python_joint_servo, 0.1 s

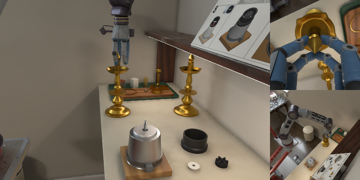R joints 52 26 92 0 63 -32, 644 -452 238, 0 0 -100, 94 -34 0, 16, tips 18 -16 146, 18 16 146, -18 6 143, -18 -4 143. Torso joints 380. Base. Camera -249 -338 426, 93 -18 -33, -19 -98 2
arm.servo_j([0.911, 0.448, 1.597, 0.000, 1.098, -0.560])
arm.gripper.move(0.016)
arm.move_thumb(0.018, -0.016, 0.146)
arm.move_index(0.018, 0.016, 0.146)
arm.move_middle(-0.018, 0.006, 0.143)
arm.move_ring(-0.018, -0.004, 0.143)
torso.move(0.380)
base.move(0.000, 0.000, 0.000)

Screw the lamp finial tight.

arm.servo_j([0.916, 0.430, 1.626, 0.000, 1.087, -0.085])
arm.gripper.move(0.002)
arm.move_thumb(0.018, 0.015, 0.129)
arm.move_index(0.018, -0.027, 0.119)
arm.move_middle(-0.018, -0.025, 0.122)
arm.move_ring(-0.018, 0.026, 0.120)
